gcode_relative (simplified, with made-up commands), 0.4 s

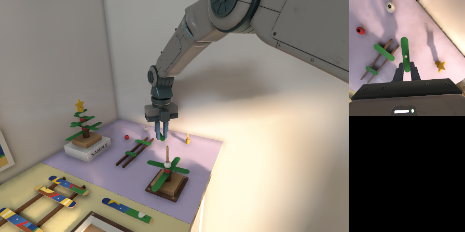R 725 40 46, 1 1 -100, -9 -100 -1, 17. Camera 167 274 392, 81 -42 -40, -46 -89 1

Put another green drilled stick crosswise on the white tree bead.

G91 G1 X-78.0 Y43.2 Z55.8 A0.1 B0.4 C-25.2 S0.4
